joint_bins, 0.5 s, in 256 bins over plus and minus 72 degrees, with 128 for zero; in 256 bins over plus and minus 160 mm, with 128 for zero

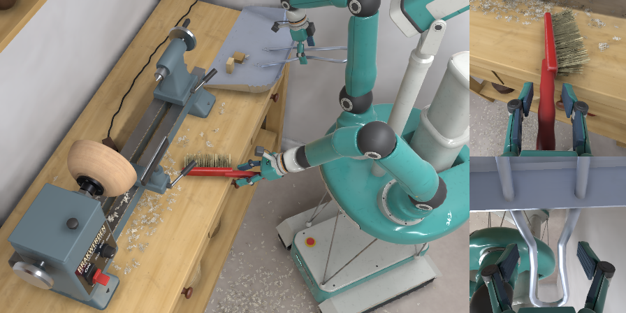R joints 69 -12 117 -16 75 -18, 94 -463 76, -25 24 -94, -70 -71 1, 86. L joints -40 42 123 33 -37 -33, 505 -126 13, 73 -41 -54, -48 -88 0, 44. Torso joints 441. Camera 891 711 1440, -23 -52 -82, -91 41 -1

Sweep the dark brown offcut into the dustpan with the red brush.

108 121 121 129 140 142 131 127 112 133 139 137 116 117 128
